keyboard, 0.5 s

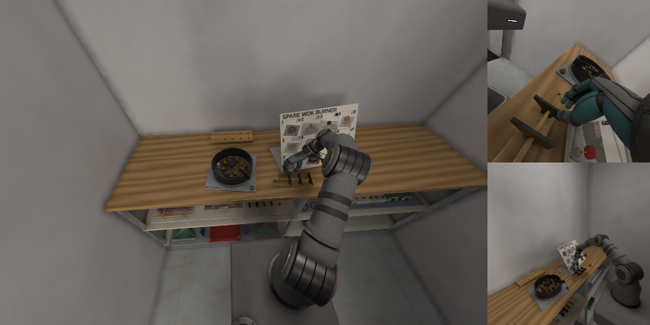R 224 625 470, -9 97 -20, -100 -9 1, 13, tips 13 27 104, 20 52 105, 6 53 105. Base. Camera 693, 0 76 65, 100 0 0

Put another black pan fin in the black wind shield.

> f22
